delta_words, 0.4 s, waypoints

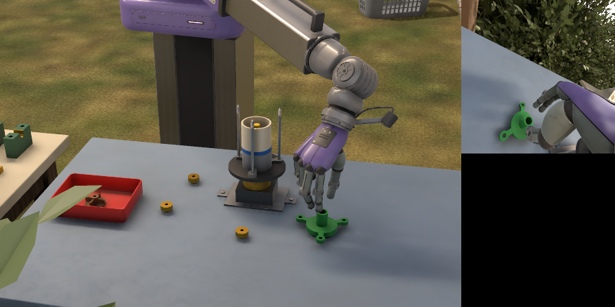R 159 686 1107, 0 100 0, -66 0 -75, 36, tips 15 22 122, 24 73 123, 6 73 123, -9 32 78, -18 32 70. Base. Camera 1561, -1 47 88, 100 2 0

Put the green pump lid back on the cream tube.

R down 11 cw 1 close 1t500500500i500500500m500500500r500499500l500501501 B500500500
